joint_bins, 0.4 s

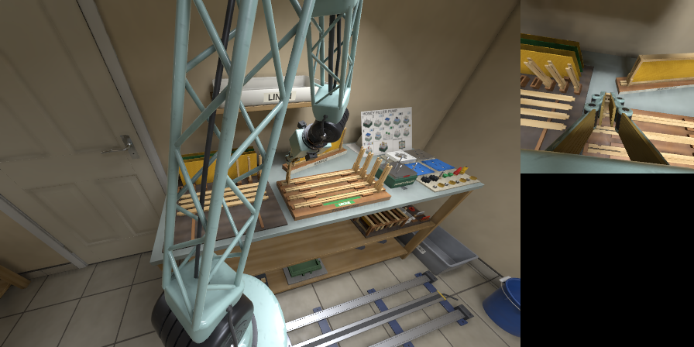R joints 144 16 134 84 31 -129, -373 -506 183, -1 -64 -77, -100 2 0, 9. Torso joints 35. Base. Head -106 37. Camera -44 126 629, -22 -77 -60, -96 27 0

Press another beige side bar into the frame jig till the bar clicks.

127 132 129 137 127 119 0 128 128 128 128 128 128
